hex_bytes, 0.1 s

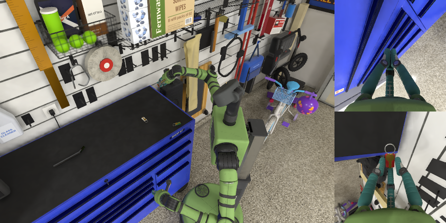R -69 966 1347, -53 75 40, -83 -56 -3, 26. L -105 1277 633, -48 64 59, 88 38 30, 2. Camera 1376, -1 68 73, 100 2 0

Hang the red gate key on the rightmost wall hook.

7298007CE8017DD999C76800800800800800800F0E
